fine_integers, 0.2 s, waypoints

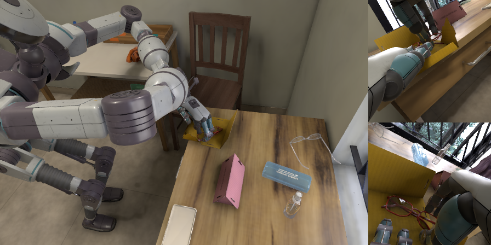R 720 3 784, 9 -23 -97, 62 -75 23, 36, tips 21 30 153, 30 86 155, 6 86 155. L 637 130 708, 9 -31 -95, -80 55 -26, 35, tips 73 -128 91, 37 -178 119, 6 -190 126. Base. Camera 766 -667 1548, -12 69 -71, 99 8 -10
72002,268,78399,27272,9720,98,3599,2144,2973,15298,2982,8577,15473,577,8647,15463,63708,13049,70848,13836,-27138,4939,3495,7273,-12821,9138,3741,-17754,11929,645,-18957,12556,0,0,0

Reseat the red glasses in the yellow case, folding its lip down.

72082,289,78329,27274,9722,86,2071,2131,3588,15229,2982,8177,15373,579,8402,15387,63389,13140,69862,13864,-26846,4186,1950,7227,-12845,9130,3729,-17667,11941,332,-17203,14208,0,0,0
